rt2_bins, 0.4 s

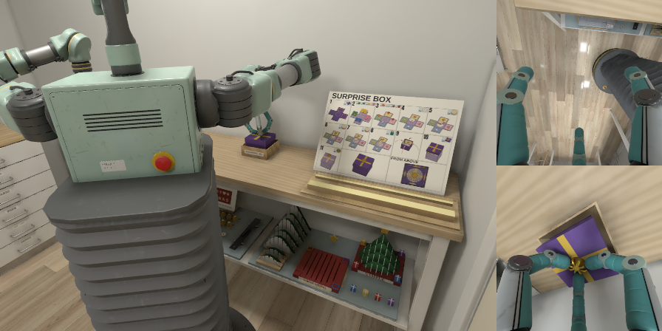R 525 -342 903, -8 -12 -99, 99 -9 -7, 25, tips 0 -23 132, 16 9 132, -17 9 133. L 438 266 1056, 0 0 -100, 0 -100 0, 142, tips 0 82 147, 71 -41 147, -71 -41 147. Base. Camera -653 -199 1342, 89 -6 -44, -9 -99 -4

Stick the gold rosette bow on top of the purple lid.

0 128 128 129 128 128 128 207 128 124 129 131 130 129 123 131 130 128 128 128 128 128 128 0 128 128 128 128 128 128 128 128 128 128 128 128
